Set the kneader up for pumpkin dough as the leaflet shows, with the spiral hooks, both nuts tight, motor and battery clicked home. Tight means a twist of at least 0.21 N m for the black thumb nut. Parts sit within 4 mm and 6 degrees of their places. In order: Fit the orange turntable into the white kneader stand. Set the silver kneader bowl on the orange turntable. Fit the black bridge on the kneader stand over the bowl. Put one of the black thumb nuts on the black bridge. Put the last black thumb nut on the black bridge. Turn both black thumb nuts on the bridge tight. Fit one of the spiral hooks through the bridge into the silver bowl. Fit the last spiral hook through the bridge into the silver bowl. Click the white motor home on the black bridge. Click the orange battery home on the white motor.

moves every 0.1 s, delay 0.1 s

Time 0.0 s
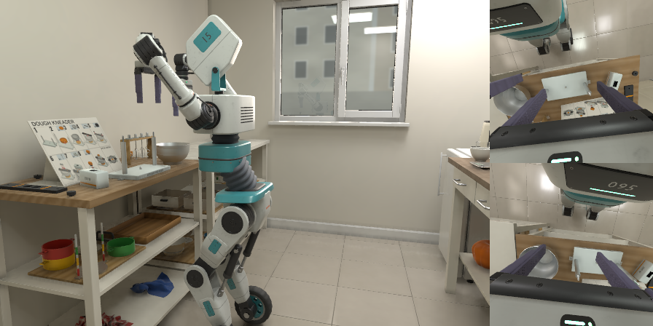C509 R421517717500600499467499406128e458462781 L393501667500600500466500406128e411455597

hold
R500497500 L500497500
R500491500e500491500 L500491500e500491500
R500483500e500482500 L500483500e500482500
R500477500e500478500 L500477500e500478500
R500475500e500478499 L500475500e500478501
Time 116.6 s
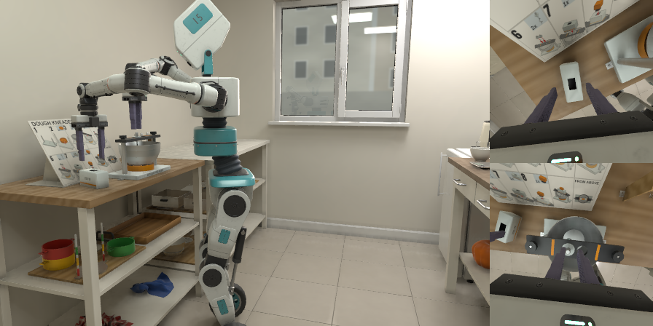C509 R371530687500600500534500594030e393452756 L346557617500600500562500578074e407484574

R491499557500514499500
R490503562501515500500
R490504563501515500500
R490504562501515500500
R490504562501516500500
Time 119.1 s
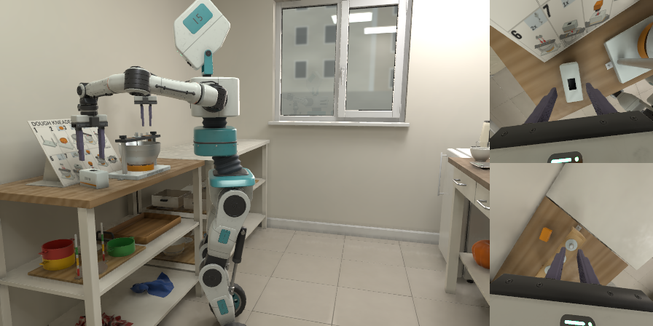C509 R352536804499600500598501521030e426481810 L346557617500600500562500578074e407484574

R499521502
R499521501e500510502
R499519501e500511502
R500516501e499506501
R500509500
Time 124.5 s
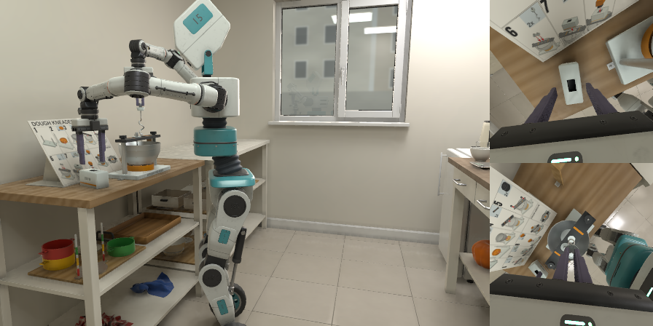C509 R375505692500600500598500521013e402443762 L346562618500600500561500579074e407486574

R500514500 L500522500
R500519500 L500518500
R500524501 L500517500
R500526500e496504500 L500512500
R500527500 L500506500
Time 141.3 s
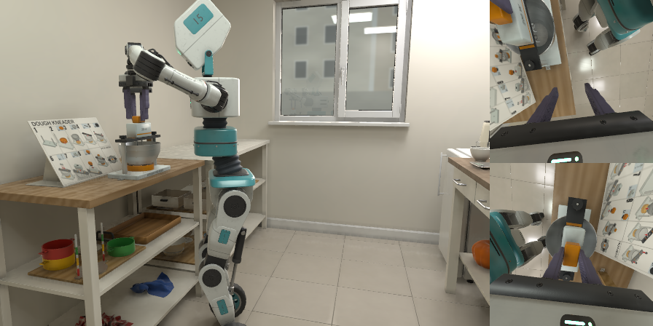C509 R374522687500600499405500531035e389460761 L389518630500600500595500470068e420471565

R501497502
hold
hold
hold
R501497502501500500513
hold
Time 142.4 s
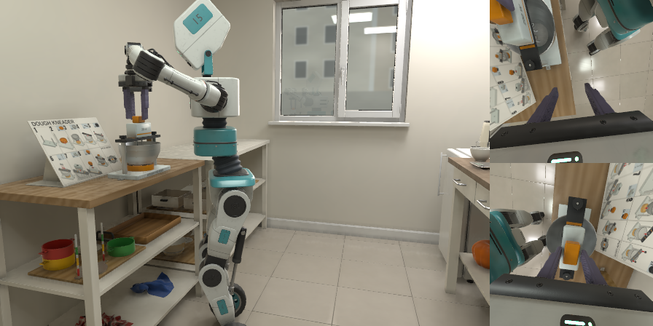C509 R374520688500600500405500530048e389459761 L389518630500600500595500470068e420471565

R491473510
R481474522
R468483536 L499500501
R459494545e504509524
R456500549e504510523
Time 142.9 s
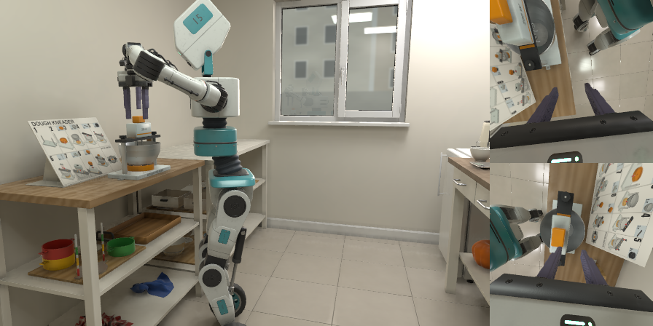C509 R366509697500600500405500530048e392458765 L389518630500600500595500470068e420471565

R456500549500500500500e503510518
R457500548e501510513
R459501545e500508508
R467501535
R478500524
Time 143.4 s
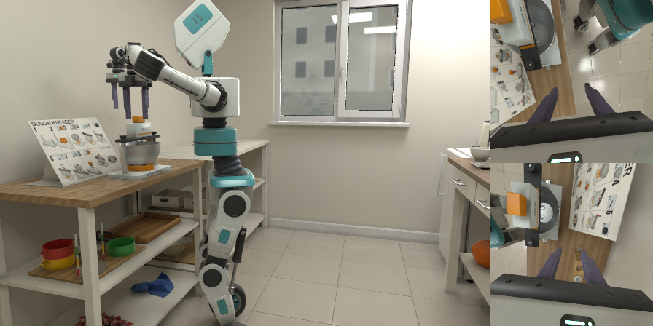C509 R341509725501600499405501530048e393463774 L389518630500600500595500470068e420471565

R489500511
R497500503
hold
hold
hold
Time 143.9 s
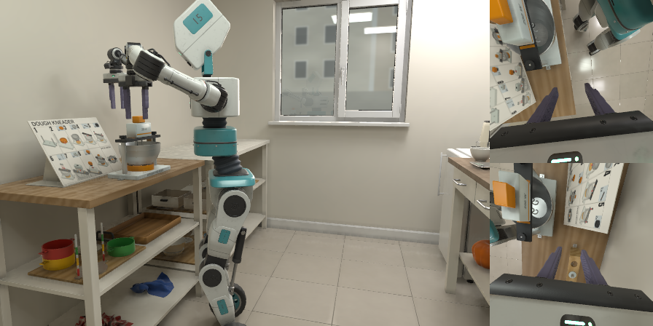C509 R337509730500600500405500530048e392464774 L389518630500600500595500470068e420471565

hold
hold
hold
hold
hold
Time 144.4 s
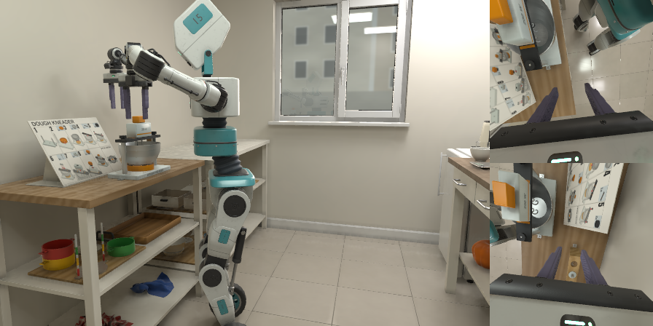C509 R337509730500600500405500530048e392464774 L389518630500600500595500470068e420471565

hold
hold
hold
hold
hold
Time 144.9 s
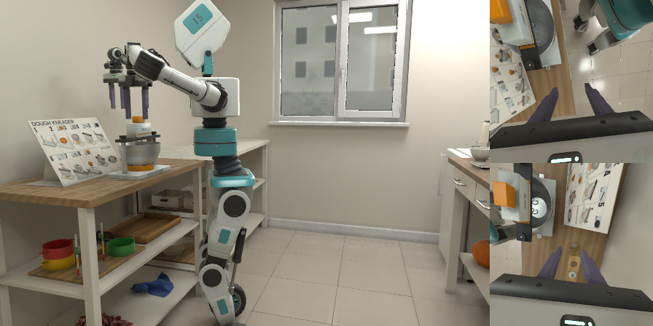C509 R337509729500600500405500530048e392464774 L389518630500600500595500470068e420471565

done
